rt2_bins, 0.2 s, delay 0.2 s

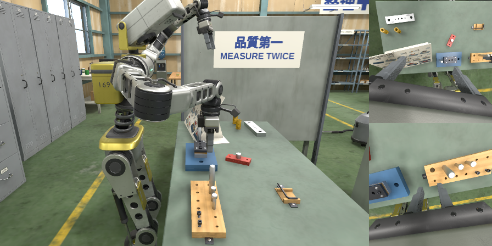R 339 -260 174, 0 0 -100, -4 -100 0, 32. L 395 209 520, 28 -9 -96, -30 -95 0, 110. Base. Camera 232 -1042 509, 2 95 -30, 100 -2 0

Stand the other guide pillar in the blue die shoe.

0 128 112 124 128 128 128 180 128 128 128 128 128 128 0 128 128 128
